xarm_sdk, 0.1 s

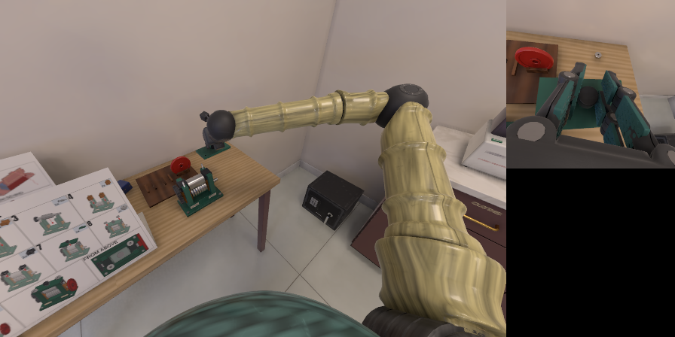R 760 10 995, 75 19 -63, 24 -97 -1, 25. Camera 133 -20 1360, 74 -17 -65, -23 -97 0
arm.set_servo_cartesian([760.0, 9.7, 995.1, -178.9, -50.9, 13.0])
arm.set_gripper_position(187)

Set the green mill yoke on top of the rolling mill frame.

arm.set_servo_cartesian([722.8, 38.5, 1023.8, -178.9, -51.1, 13.0])
arm.set_gripper_position(108)
